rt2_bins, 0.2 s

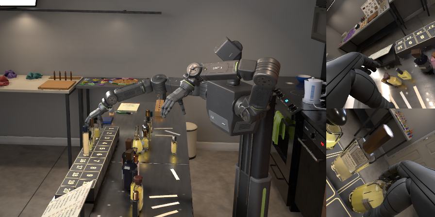R 629 -560 1031, -2 -15 -99, 99 -14 0, 65, tips 12 0 105, 18 78 106, 3 78 106, -10 78 102, -23 78 90. L 447 170 1307, 0 0 -100, -100 0 0, 81, tips 13 10 103, 18 -89 104, 3 -89 105, -11 -90 102, -24 -88 86. Base. Camera 1114 1686 1810, -36 -89 -28, -93 37 2

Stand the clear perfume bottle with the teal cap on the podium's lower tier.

0 128 128 145 128 128 128 49 128 128 128 128 128 128 128 128 128 128 128 128 128 128 128 128 128 128 128 128 128 0 128 128 128 128 128 128 128 128 128 128 128 128 128 128 128 128 128 128
